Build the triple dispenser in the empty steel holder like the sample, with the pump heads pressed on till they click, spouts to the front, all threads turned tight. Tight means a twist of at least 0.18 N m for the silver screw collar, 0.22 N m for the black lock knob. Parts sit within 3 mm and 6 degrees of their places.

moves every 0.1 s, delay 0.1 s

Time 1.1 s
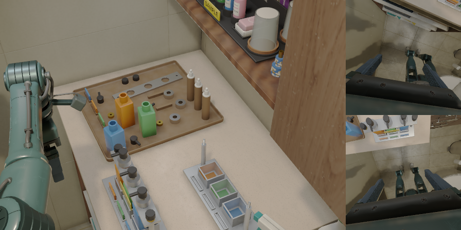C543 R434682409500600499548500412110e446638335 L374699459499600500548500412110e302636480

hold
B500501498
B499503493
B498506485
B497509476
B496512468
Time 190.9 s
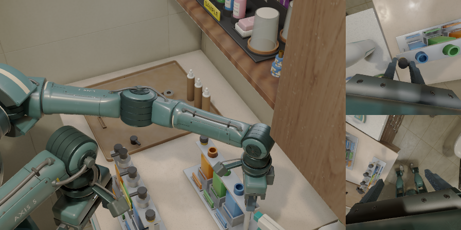C543 R463682365499600500461500408110e413638309 L546735419499600500498500600033e479683452

L500500500500448500500e500498501
L500500500500447500500
L500500500500447500500
L500501500500448501500
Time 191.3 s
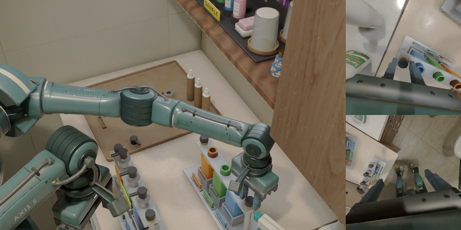C543 R463682365499600500461500408110e413638309 L547735419500600500431500573033e479682452

L500500500500449500500
L500499500500447500500
L500500500500448500500
L500501500500447500500
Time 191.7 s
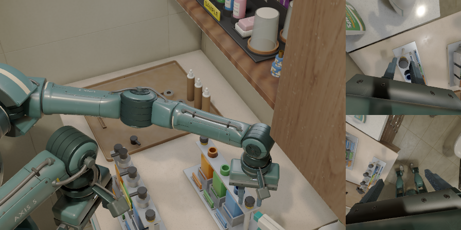C543 R463682365499600500461500408110e413638309 L547735419500600499400500506033e479683452

L500501500500448500500
L500500501500448501500e499498500
L499500500500448501500
L500499500500448500500
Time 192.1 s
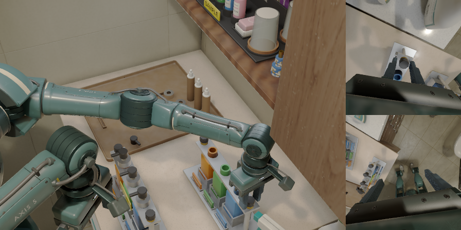C543 R463682365499600500461500408110e413638309 L547735419499600499422499437033e479684451

L500500499500448500500
L500500500500447500500
L499500500500447500500
L500500500500450500500
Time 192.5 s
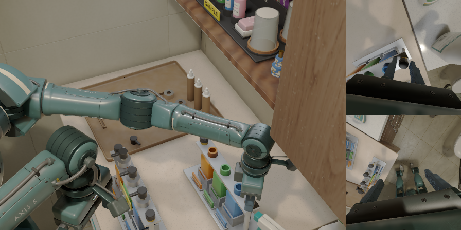C543 R463682365499600500461500408110e413638309 L546735419499600500486499401033e479684451

L500500500500462500500
L500501500500475500500
L500500500500488500500
L500500500
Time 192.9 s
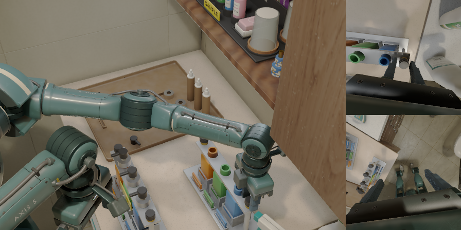C543 R463682364499600500461500408110e413638309 L546735419500600500534500406033e479685451

hold
L500500500500500500483
hold
L500500500
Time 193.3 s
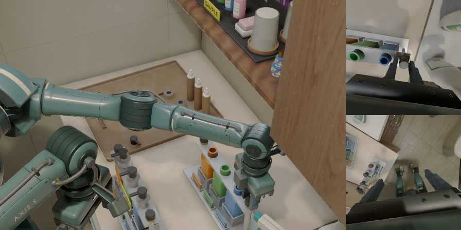C543 R463682364499600500461500408110e413638309 L547735419500600499535499406026e479685451

hold
L500500501500503500500
L500500501500516500500e501497501
L500500501500531500500
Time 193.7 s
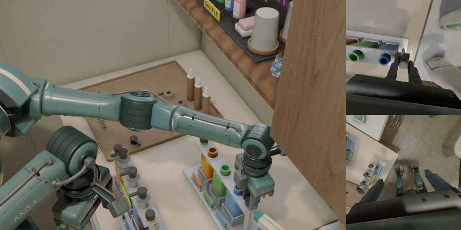C543 R463682364499600500461500408110e413638309 L547735419500600499532499405025e479685451

L500500501500544500500
L500500501500549500500
L500500501500552500490
L500500501500554500500
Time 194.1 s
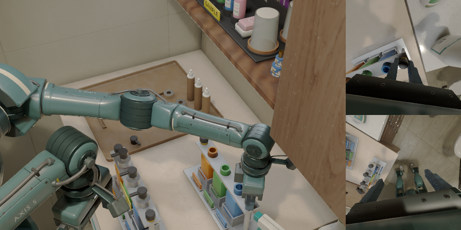C543 R463682364499600500461500408110e413638309 L547735419499600499472499404025e479684451

L500500501500554500500
L500500501500554499500e502496503
L500500501500553499490
L500500501500554500490
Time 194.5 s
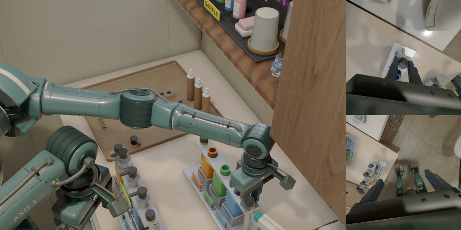C543 R463682364499600500461500408110e413638309 L546735419499600499414499448025e479684451

L501500500500555500490
L501500500500554499500
L500500500500554499500
L500500501500554500500
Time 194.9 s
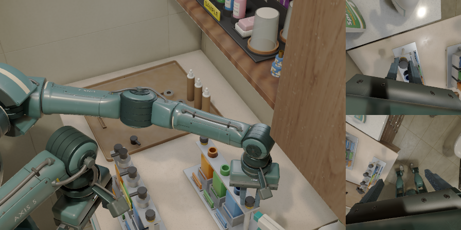C543 R463682364499600500461500408110e413638309 L546735419500600499402500520025e479683452

L500500499500555500500
L499500499500554500500
L499501500500553500500
L500501501500553500500
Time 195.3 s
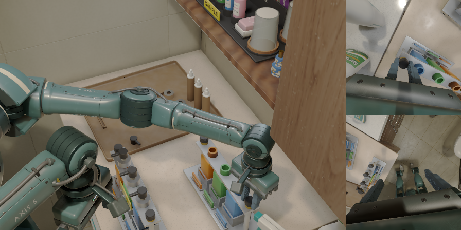C543 R463682364499600500461500408110e413638309 L547735419499600499442500582025e479683451

L500501500500555500500e500496501
L500500500500552500500
L500500501500540500500
L500500501500525500500
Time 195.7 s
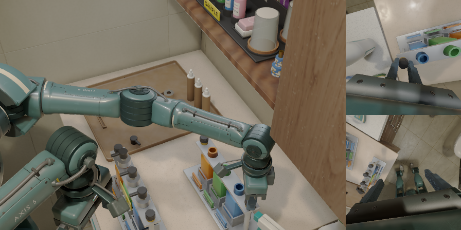C543 R463682364499600500461500408110e413638309 L547735419499600499510501599024e479682451

L499500501500514500500
hold
hold
L500500501500502500510
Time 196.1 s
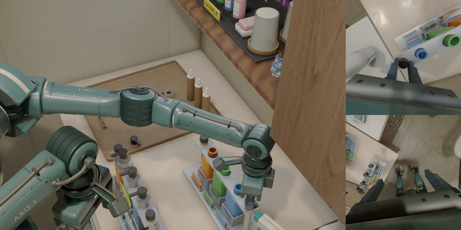C543 R463682364499600500461500408110e413638309 L547735418499600499526501597024e479682452

L500500501500502500509
hold
hold
L500500500500497500500
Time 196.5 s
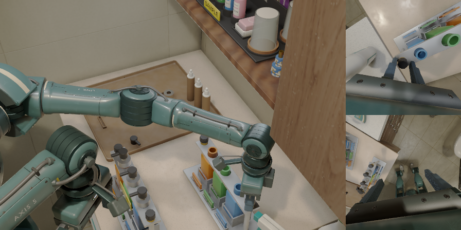C543 R463682365499600500461500408110e413638309 L547735419499600499527501596033e479682452

L500500500500484500500
L500500500500470500500
L500500500500458500500
L500500500500451500500
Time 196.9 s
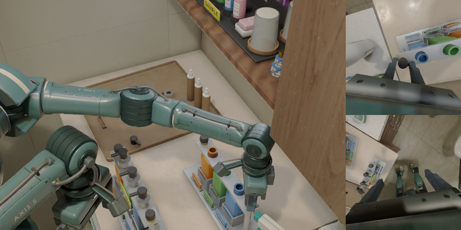C543 R463682365499600500461500408110e413638309 L547735419499600499499501600033e479682452

L500500500500448500500
L500500500500448500500
L500500499500448500500
L500500499500448501500e499498498
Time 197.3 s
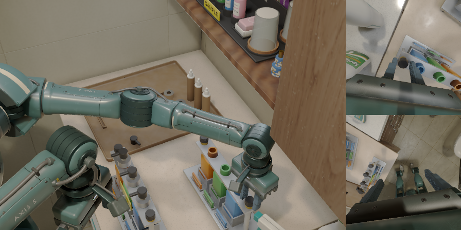C543 R463682365499600500461500408110e413638309 L547735419500600500431500573033e479683452

L500500500500448501500
L500499500500447500500
L500500500500448500500
L500500501500448500500
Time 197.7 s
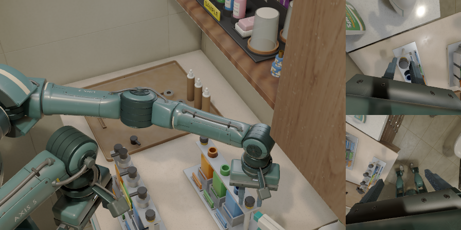C543 R463682364499600500461500408110e413638309 L547735419499600499400500507033e479683451

L500500500500448500500
L500500500500447500500
L500500500500448501500e499498498
L500500500500448501500
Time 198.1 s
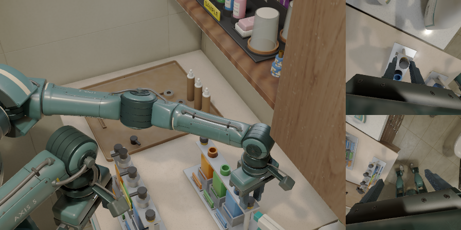C543 R463682365499600500461500408110e413638309 L547735419500600499422499437033e479684451

L500500500500447500500
L499501499500447500500
L500500500500448500500
L500500500500450500500
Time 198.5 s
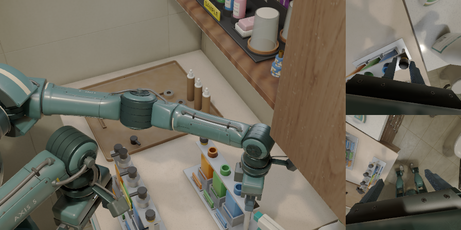C543 R463682365499600500461500408110e413638309 L547735419500600499486499401033e479684451

L500500500500462500500
L500500500500476500500
L500500500500488500500
L500500500
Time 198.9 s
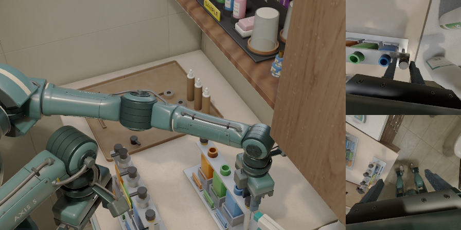C543 R463682365499600500461500408110e413638309 L547735419500600499534500406033e479685451

hold
L500500500500501500483
hold
hold
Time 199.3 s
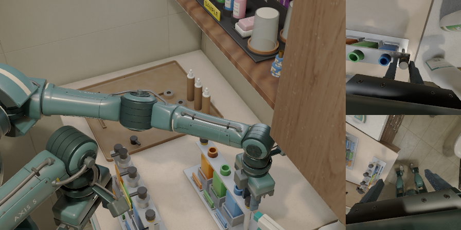C543 R463682365499600500461500408110e413638309 L547735419500600499535499406026e479685451

hold
L500500500500502500500
L500500500500515500500
L500500500500531500500e501495501
L500500501500545500500
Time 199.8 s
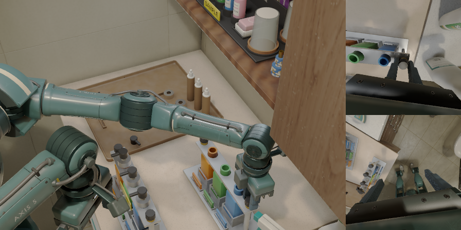C543 R463682364499600500461500408110e413638309 L547735419500600499528500404025e479685451

L500500501500551500500
L500500501500554500490
L500500501500556500500
L500500501501556500500
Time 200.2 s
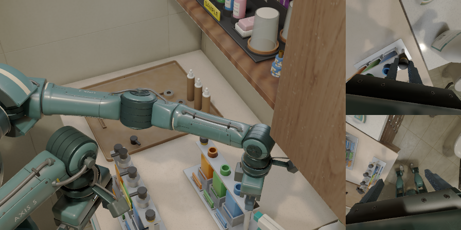C543 R463682364499600500461500408110e413638309 L547735418499600499462499407025e479684451

L500500502501556500500
L500500502500555500490
L501500501500556499490
L501500501500556499500
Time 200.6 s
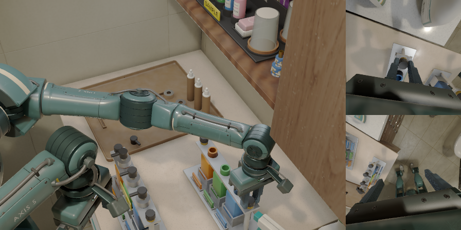C543 R463682364499600500461500408110e413638309 L546735418499600499408499461025e479683450

L501500501500555500500
L501500501500555500500e500495501
L501500500500555499500
L501500500500549499500
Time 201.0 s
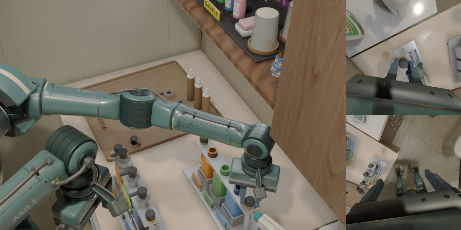C543 R463682365499600500461500408110e413638309 L547735419499600500406499535025e479683451

L501500499500539500500
L500500499500531500500
L500500499500528500500
L500500500500526500500
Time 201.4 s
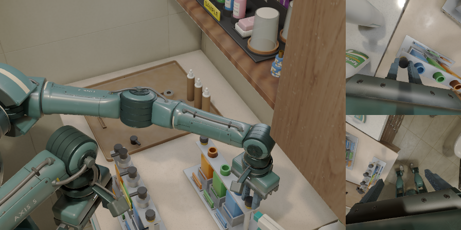C543 R463682365499600500461500408110e413638309 L547735419499600500441500581024e479682451

L500500500500523500500
L500500500500521500500
L500500500500519500500
L499500500500517500500
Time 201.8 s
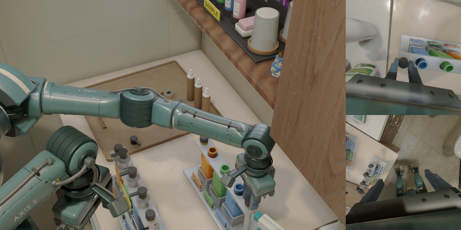C543 R463682364499600500461500408110e413638309 L547735419500600500469500595025e479682451

L499500500500515500500
L500500500500510500500
hold
hold
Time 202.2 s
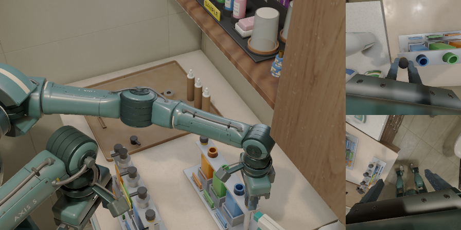C543 R463682365499600500461500408110e413638309 L547735419500600500489500599024e479682451

L500500500500507500500
L500500500500514500500
L500500500500515500500
L500500501500512500500
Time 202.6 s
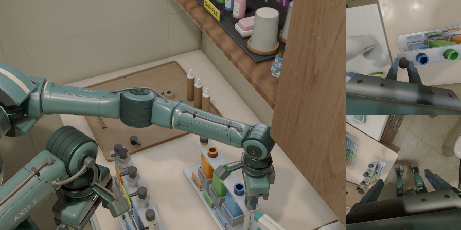C543 R463682365499600500461500408110e413638309 L547735419500600500499500600024e479682451

L500500501500508500500
hold
hold
L499500501500502500510
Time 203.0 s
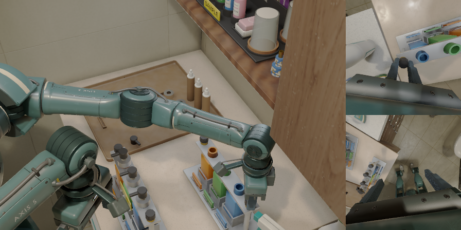C543 R463682364499600500461500408110e413638309 L547735418500600500508500600023e479682451

hold
L500500500
hold
L500498500
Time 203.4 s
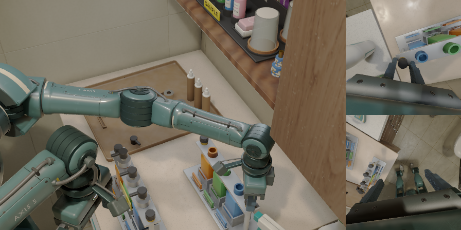C543 R463682365499600500461500408110e413638309 L547735419500600500510500600033e479683451

L499488503500499501500
L498479508500495502500
L494480524500485504500
L490489541500475507495e500496533
